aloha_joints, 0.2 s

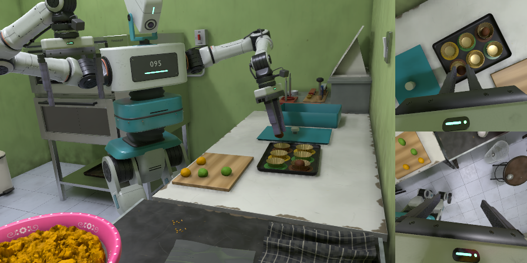R joints 133 70 -99 107 -65 115 -139, 357 -362 293, 0 0 -100, 0 -100 0, 128. L joints 114 55 -120 108 -96 69 -112, 511 297 87, 28 7 -96, 26 -97 0, 29. Torso joints 329. Base. Camera 1327 -592 438, -81 52 -28, 56 83 -7
[1.993, 0.956, -2.101, 1.888, -1.673, 1.207, -1.948, 0.23, 2.323, 1.217, -1.734, 1.861, -1.143, 2.010, -2.422, 1.00, 0.329, 0.000, 0.000, 0.000]

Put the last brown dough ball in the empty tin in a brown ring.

[1.936, 0.977, -2.124, 1.873, -1.732, 1.153, -1.956, 0.22, 2.323, 1.217, -1.735, 1.861, -1.144, 2.010, -2.422, 1.00, 0.329, 0.000, 0.000, 0.000]
